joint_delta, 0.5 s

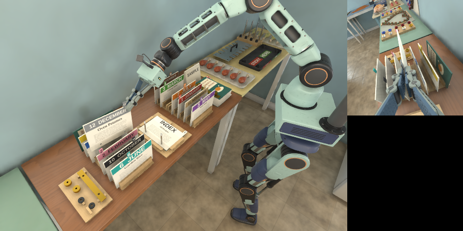R joints 4 48 27 83 57 30 82, 679 349 224, 32 76 -56, 90 -43 -7, 3. Torso joints 430. Base. Camera 317 851 744, 24 -68 -69, -94 -35 2

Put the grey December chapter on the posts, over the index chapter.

R674479648635726469377497 B500500500
